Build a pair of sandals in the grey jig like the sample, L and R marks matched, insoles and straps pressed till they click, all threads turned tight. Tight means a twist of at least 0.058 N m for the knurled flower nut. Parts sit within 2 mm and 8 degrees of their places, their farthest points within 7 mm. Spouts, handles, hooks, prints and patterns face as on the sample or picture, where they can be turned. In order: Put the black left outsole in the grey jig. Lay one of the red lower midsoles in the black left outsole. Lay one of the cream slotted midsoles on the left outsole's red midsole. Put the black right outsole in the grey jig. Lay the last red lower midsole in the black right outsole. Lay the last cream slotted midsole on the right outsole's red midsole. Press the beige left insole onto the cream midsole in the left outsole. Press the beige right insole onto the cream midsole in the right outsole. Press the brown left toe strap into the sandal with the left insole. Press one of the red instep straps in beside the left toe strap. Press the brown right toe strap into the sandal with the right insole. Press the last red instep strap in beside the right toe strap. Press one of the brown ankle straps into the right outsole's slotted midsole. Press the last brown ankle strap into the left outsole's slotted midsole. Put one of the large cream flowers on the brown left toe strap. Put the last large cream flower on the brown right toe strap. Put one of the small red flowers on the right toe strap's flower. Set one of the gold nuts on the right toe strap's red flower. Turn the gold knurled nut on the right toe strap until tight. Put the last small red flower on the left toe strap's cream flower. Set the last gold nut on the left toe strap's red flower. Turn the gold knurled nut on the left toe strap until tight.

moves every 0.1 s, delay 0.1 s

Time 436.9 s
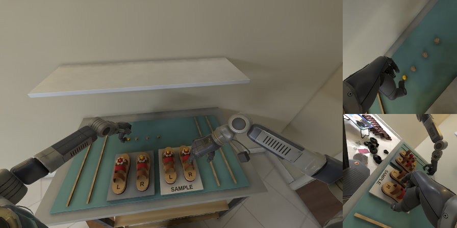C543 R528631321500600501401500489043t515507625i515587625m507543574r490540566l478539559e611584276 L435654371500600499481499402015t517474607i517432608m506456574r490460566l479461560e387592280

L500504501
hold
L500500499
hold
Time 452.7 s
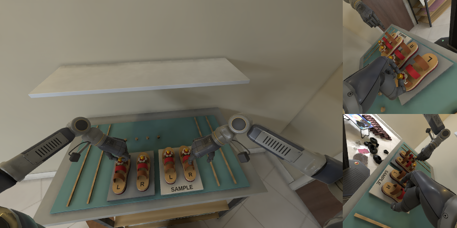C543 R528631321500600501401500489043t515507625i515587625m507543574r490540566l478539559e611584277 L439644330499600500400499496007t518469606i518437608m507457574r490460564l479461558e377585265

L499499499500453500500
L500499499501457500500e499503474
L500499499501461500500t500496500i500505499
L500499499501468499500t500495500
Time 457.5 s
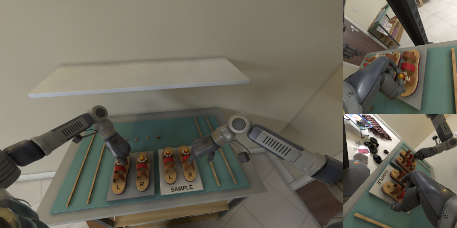C543 R528631321500600500401500489043t515507625i515587625m507543574r490540566l478539559e611584276 L439644330500600500425500566006t518469607i518438608m506457567r490459559l478460554e385579285

L498499500500445500500t500499500m500500503r500500502l500500502
L498499500500445500500t500499500m500500505r500500503e484504450
L499499499500447500500m500500505r500500503
L499500499500450500500l500500502e490494462
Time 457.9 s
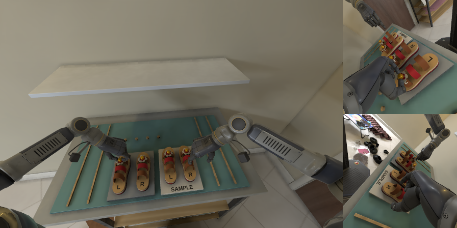C543 R528631321500600501401500489043t515507625i515587625m507543574r490540566l478539559e611584277 L438644330499600500400499494007t518469607i518437608m506457569r490460561l478461555e377582265

L500500499501455500500m500500502r500500502
L500499498501460500500r500500502e497498477
L500498498500463499500t500498500i500503500m500499502r500500503l501500503
L500499499500469499500t500495500i500505500
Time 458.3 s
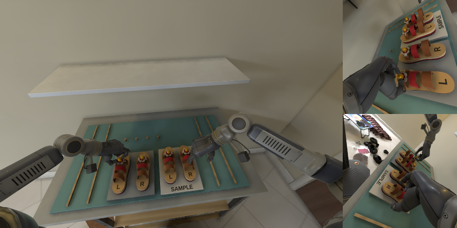C543 R528631321500600500401500489043t515507625i515587625m507543574r490540566l478539559e611584277 L438644330499600500426499433007t518469607i518437608m506457573r490460564l478461557e373580252

L500499500500476500500i500506500
L500499500500485500500t500499499i500501499
Lt501497497i501503497m500500498r500500498l500500498
Lt501494496i501505496m500500497r500500497
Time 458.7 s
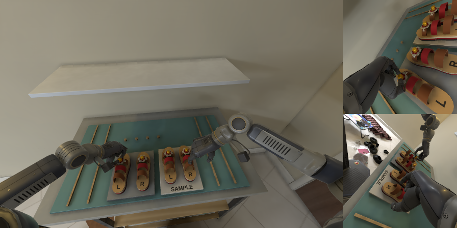C543 R528631321500600501401500489043t515507625i515587625m507543574r490540566l478539559e611584277 L438644330500600500455500411004t517467607i518440609m506456574r490460566l479461560e375585248

Lm500500497l501500497
Lt501494498i501506498m500500497r500500497
Lm500500497r500500497l501499498
L501499498500507500500m500500497r500500497l500500498
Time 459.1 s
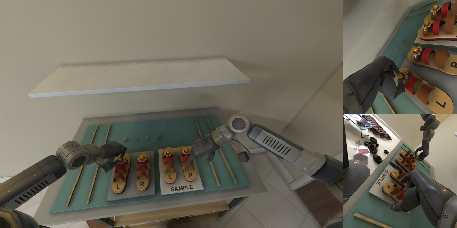C543 R528631321500600500401500489043t515507625i515587625m507543574r490540566l478539559e611584277 L438644330500600500455500410003t517467606i518441608m506456570r490460562l479461556e375586247

L501499498500515501500t501494497m500500497r500500497l500500498
L501500499500525501500
L501500499500532500500m500500497r500499497l500499498
L500500499500536500500
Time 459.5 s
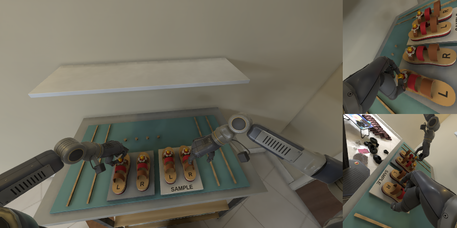C543 R528631321500600501401500489043t515507625i515587625m507543574r490540566l478539559e611584277 L438644330499600499433499426003t518466606i518441608m506456567r491460559l479460554e373580251

L501499499500542500500m500500497l500499498
L502499499500548499500i501506497m500499498r499499499l500499498
L503499499500552499500
L503499498500554499500e514502547
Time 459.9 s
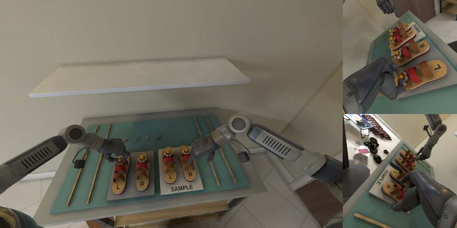C543 R528631321500600501401500489043t515507625i515587625m507543574r490540566l478539559e611584277 L438644330499600500402499482003t518466606i518441608m506455563r490458557l478459551e375580261

L502499498500555500500r500499499
L502499498500556500500e522491553
L502499497500547500500t500497499i500503499
L501499497500532500500t500501500i500499500r500501501
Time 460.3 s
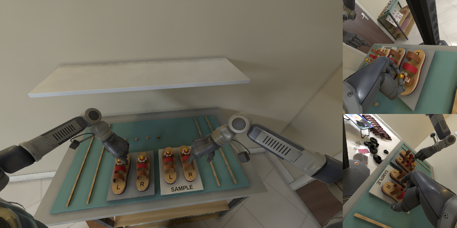C543 R528631321500600500401500489043t515507625i515587625m507543574r490540566l478539559e611584276 L439644330500600500419500559004t518466606i518441608m506455563r490458556l478458551e382579281

L500499498500512500500t500502500i500498500
L499500499500493501500t500502500i500497500e498499497
L499500499501474501500
L498500500501457500500e481507463
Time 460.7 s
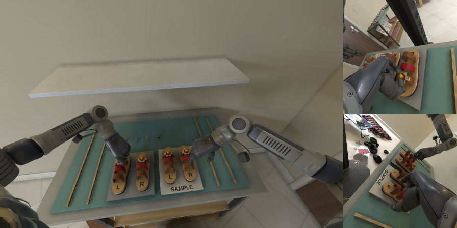C543 R528631321500600501401500489043t515507625i515587625m507543574r490540566l478539559e611584276 L439644329499600500425500566007t518469607i518438608m506455563r490459557l478458551e385578287

L498499500500447500500m500501504r500500502l500501501
L498499499500444500500m500502507r500500504l500502505e481505449
L499499499501446500500m500501507r500501503
L499499499501449500500m500500506e489494459
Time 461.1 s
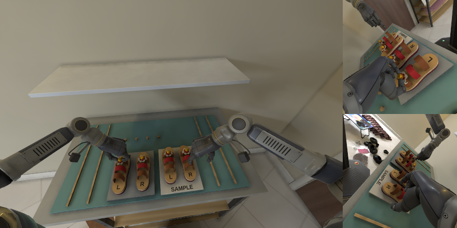C543 R528631321500600501401500489043t515507625i515587625m507543574r490540566l478539559e611584277 L438644330499600500400499494007t518469607i518437608m506457568r490459560l478460554e377581268

L500499499500452500500r500500502l501500502
L500499499500457500500m500500503r500500502e495494476
L500500498500461499500r500500502l500500502e502515476
L500499499501465499500t500495500i500506500r500500504l500500503e506525479
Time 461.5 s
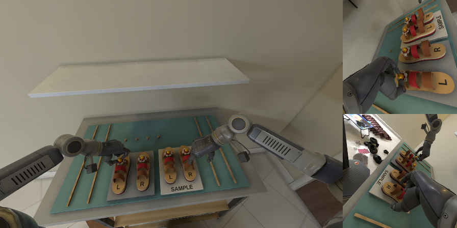C543 R528631321500600500401500489043t515507625i515587625m507543574r490540566l478539559e611584277 L438644330499600499426499432008t518469607i518437608m506457573r490459562l479461557e373578254

L500498500501472500500
L500499500500485500500t500497500
L500500500500503500500t501499498i501501498
L500500499500519501500t501496497i501504497m500500498r500500498l501500498
